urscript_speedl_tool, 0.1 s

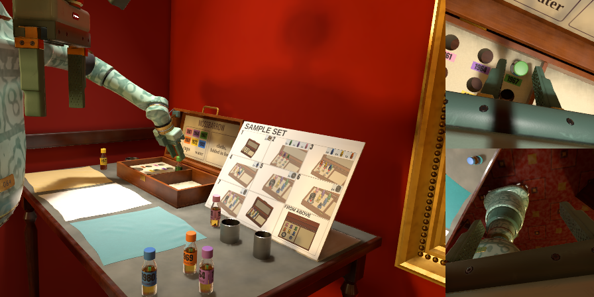R -209 41 466, 0 100 0, 1 0 -100, 110. L -157 297 1342, 32 86 39, 77 1 -64, 39. Base. Camera 1200, 1 19 98, 100 -5 0

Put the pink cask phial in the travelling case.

speedl(in_tool([0.000, 0.000, 0.000, 0.00, 0.00, 0.00]), a=5) # right
rq_move(0) # right
speedl(in_tool([-0.008, 0.046, -0.133, -0.04, 0.00, 0.08]), a=5) # left
rq_move(165) # left
set_base([0.000, 0.000, 0.00])
